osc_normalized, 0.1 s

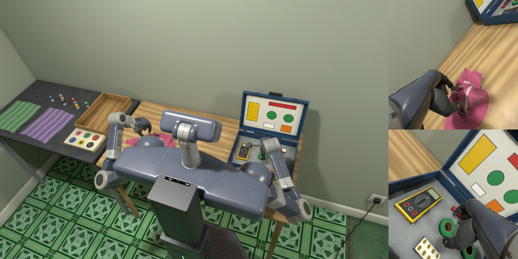R 485 -188 55, 0 0 -100, 97 26 0, 39, tips 15 10 124, 15 84 125, 6 43 74, -10 40 66, -21 39 60. L 347 450 152, 0 0 -100, -94 34 0, 16, tips 15 -25 124, 15 -69 126, 7 -44 74, -10 -41 66, -21 -39 60. Base. Camera -428 -274 1250, 59 32 -74, 37 -92 -10

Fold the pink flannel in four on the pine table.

[-0.001, 0.001, 0.006, 0.000, 0.000, 0.000, 0.19, 0.000, 0.000, 0.000, 0.000, 0.000, 0.000, 0.000, 0.000, 0.000, 0.000, 0.000, 0.000, 0.000, 0.000, 0.000, 0.000, 0.000, 0.000, 0.000, 0.000, 0.000, 0.65, 0.000, 0.000, 0.000, 0.000, 0.000, 0.000, 0.000, 0.000, 0.000, 0.000, 0.000, 0.000, 0.000, 0.000, 0.000, 0.000, 0.000, 0.000]
